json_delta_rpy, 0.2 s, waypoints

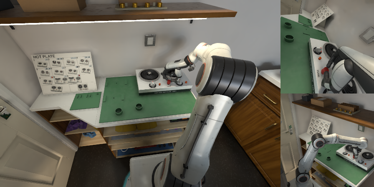R 632 -149 107, 2 2 -100, 64 77 2, 6, tips 24 46 154, 25 85 157, 9 62 99, -14 58 88, -30 56 80. Base. Head -7 46. Camera 22 146 631, 69 -8 -72, -12 -99 0

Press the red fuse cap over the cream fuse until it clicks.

{"arm": {"position": {"x": 0.1, "y": 0.0, "z": 0.6}, "rotation": {"roll": -0.1, "pitch": 0.1, "yaw": 0.0}, "grip": 0.00, "thumb": {"thumb_x": 0.0, "thumb_y": 3.5, "thumb_z": -0.6}, "index": {"index_x": 0.2, "index_y": -3.8, "index_z": -1.4}, "middle": {"middle_x": -0.1, "middle_y": 0.6, "middle_z": -0.1}, "ring": {"ring_x": -0.1, "ring_y": -0.1, "ring_z": 0.5}, "little": {"little_x": 0.7, "little_y": 0.1, "little_z": 0.0}}}
